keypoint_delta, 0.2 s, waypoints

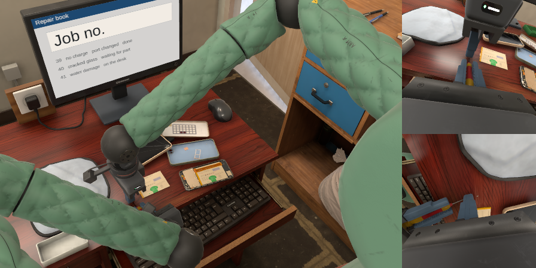R -158 810 555, 0 100 0, -61 0 79, 0. L -125 803 513, -56 41 72, 79 0 61, 13. Base. Camera 824, 3 71 70, 100 -4 0

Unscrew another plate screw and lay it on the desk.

R500502500501500500501500500 L500500500490499492511499507 B500500500
